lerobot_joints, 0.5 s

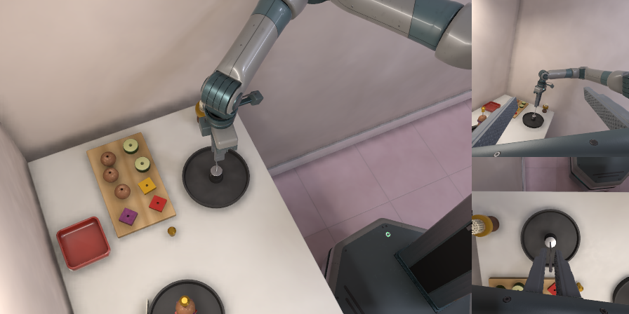R joints 69 71 -84 100 81 -78 43, 537 -502 156, 0 0 -100, 24 97 0, 16. L joints 29 34 1 139 -74 68 9, 429 95 524, 12 -99 -7, -91 -14 38, 128. Torso joints 893. Camera 859 -3 1285, -28 -37 -89, -86 50 6
{"right_j1.pos": 69.4, "right_j2.pos": 70.9, "right_j3.pos": -83.8, "right_j4.pos": 99.7, "right_j5.pos": 80.9, "right_j6.pos": -77.9, "right_j7.pos": 43.3, "right_grip.pos": 12, "left_j1.pos": 29.5, "left_j2.pos": 33.9, "left_j3.pos": 0.6, "left_j4.pos": 138.8, "left_j5.pos": -74.4, "left_j6.pos": 67.6, "left_j7.pos": 9.0, "left_grip.pos": 100, "t1.pos": 892.9}

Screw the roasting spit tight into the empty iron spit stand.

{"right_j1.pos": 70.7, "right_j2.pos": 70.8, "right_j3.pos": -85.6, "right_j4.pos": 99.4, "right_j5.pos": 81.5, "right_j6.pos": -77.4, "right_j7.pos": -29.8, "right_grip.pos": 12, "left_j1.pos": 29.4, "left_j2.pos": 33.9, "left_j3.pos": 0.6, "left_j4.pos": 138.8, "left_j5.pos": -74.4, "left_j6.pos": 67.6, "left_j7.pos": 8.9, "left_grip.pos": 100, "t1.pos": 893.0}
